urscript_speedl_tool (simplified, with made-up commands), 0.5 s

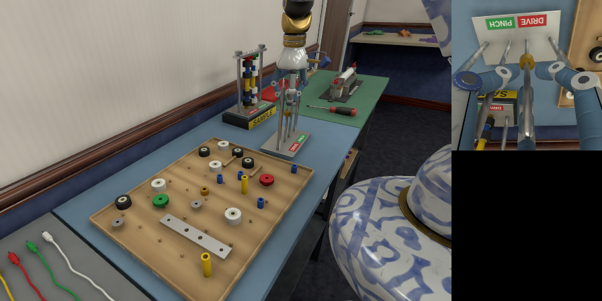R 180 276 737, 0 100 0, -92 0 -39, 22, tips 0 -18 147, 16 10 146, -17 9 146. Base. Camera 1220, -2 52 85, 100 4 0

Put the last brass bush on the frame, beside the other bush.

speedl(in_tool([0.014, 0.034, -0.194, -0.01, 0.00, 0.04]), a=5)
rq_move(198)
set_thumb([0.000, -0.012, 0.000])
set_index([0.006, 0.002, 0.000])
set_middle([-0.008, 0.005, 0.000])
set_base([0.000, 0.000, 0.000])
